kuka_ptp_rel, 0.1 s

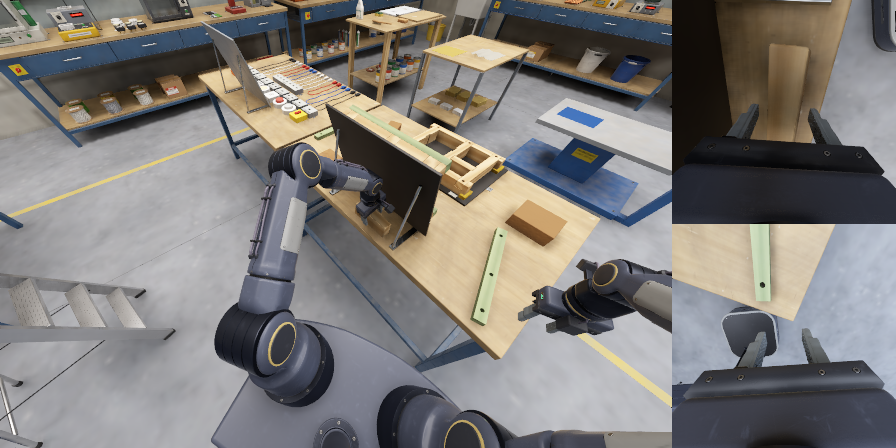R joints 3 15 -15 113 -20 48 -5, 382 -338 192, 0 0 -100, 0 -100 0, 51. L joints 6 63 12 70 -39 39 -90, 640 156 46, 22 -10 -97, -88 41 -25, 72. Torso joints 587. Base. Head 26 53. Camera 41 32 773, 55 26 -80, 43 -90 0

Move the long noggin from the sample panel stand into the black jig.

L: PTP_REL {A1 -0.04, A2 0.14, A3 -0.01, A4 -0.15, A5 0.00, A6 0.01, A7 0.01}
